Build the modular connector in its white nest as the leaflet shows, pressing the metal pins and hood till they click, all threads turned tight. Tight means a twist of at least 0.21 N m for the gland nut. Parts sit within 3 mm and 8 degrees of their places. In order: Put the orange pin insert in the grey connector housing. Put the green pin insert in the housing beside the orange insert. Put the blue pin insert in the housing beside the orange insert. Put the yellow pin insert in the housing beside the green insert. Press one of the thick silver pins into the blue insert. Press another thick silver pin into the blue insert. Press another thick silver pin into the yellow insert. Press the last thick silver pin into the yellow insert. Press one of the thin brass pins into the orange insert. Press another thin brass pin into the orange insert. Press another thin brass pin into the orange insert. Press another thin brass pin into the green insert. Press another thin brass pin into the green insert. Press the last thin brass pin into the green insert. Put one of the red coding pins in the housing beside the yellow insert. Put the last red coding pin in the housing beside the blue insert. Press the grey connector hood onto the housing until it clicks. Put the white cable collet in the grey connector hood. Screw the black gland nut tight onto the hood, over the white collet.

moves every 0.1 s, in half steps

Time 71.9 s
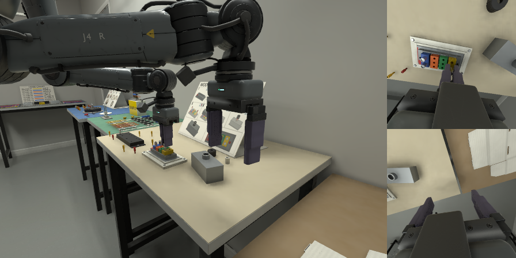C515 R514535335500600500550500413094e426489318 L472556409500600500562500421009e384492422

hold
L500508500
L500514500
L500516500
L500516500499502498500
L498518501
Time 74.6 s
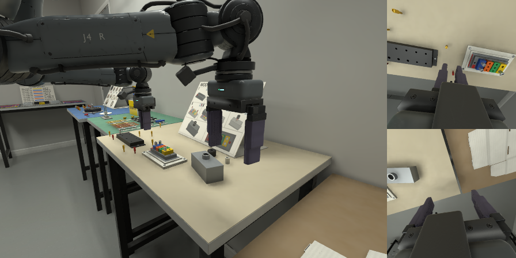C515 R514535335500600500550500413094e426489318 L445549444501600499561499421022e363491412

L434502583
L434502583
L434500585
L434498585
L434498585
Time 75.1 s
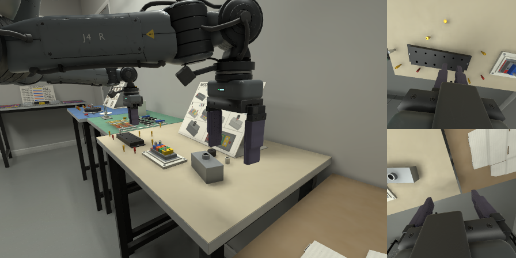C515 R514535335500600500550500413094e426489318 L426549467501600499561499421022e366490404

L434500583
L434500585
L435500587
L436502584
L436506584
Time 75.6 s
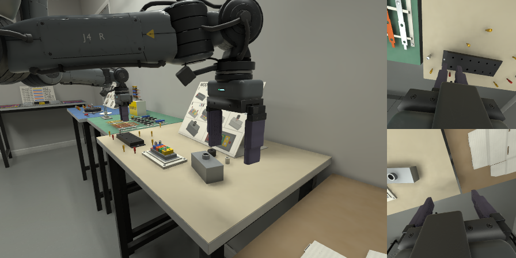C515 R514535335500600500550500413094e426489318 L408550490501600499561499421022e377492409

L441516579
L461536554
L480550526
L494544508
L499528502
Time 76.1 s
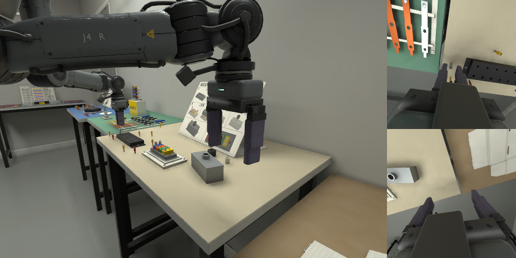C515 R514535335500600500550500413094e426489318 L398559502500600499561499421022e372493420

L502512501502500499500
L502504499
hold
hold
hold
L498506499
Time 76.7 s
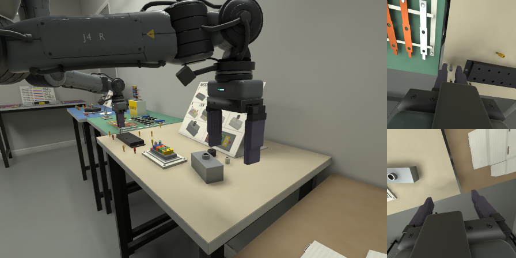C515 R514535335500600500550500413094e426489318 L398561502500600500561500421022e371493420

L497512497
L497518497e482498511
L500520500500500500478e481498514
L501516502
L502510499
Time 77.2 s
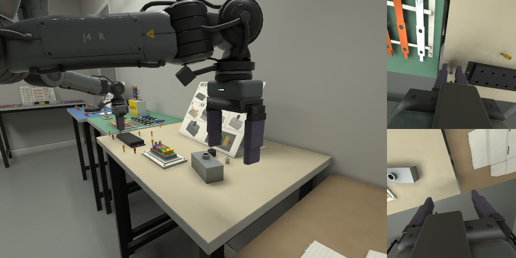C515 R514535335500600500550500413094e426489318 L398565502500600500561500421022e367492422

hold
hold
hold
hold
hold
hold
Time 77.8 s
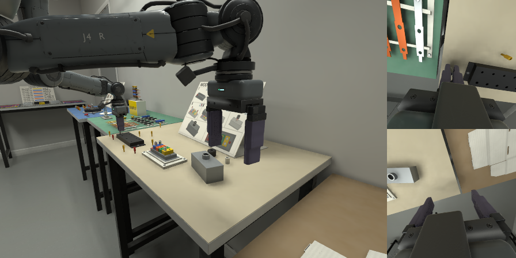C515 R514535335500600500550500413094e426489318 L398566502500600500561500421009e367492423

L502480499
L505456495
L517436481
L532428464
L548446443
